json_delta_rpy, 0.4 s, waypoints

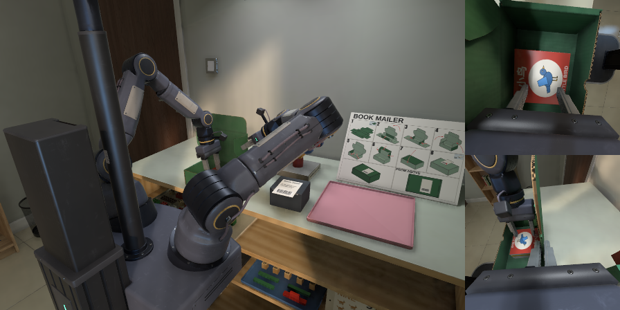R 561 24 169, 0 82 -57, 100 0 0, 6. L 487 144 64, 0 -17 -99, -100 1 0, 59. Base. Camera -378 -575 579, 76 54 -37, 56 -82 -4

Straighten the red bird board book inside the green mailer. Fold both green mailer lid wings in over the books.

{"right": {"position": {"x": 0.2, "y": 2.9, "z": 0.2}, "rotation": {"roll": 0.0, "pitch": -0.2, "yaw": 0.0}, "grip": 0.07}, "left": {"position": {"x": -7.3, "y": 6.4, "z": 37.7}, "rotation": {"roll": -0.2, "pitch": 0.0, "yaw": -0.1}}, "base": {"forward": 0.0, "left": 0.2, "turn_left": 0.0}}
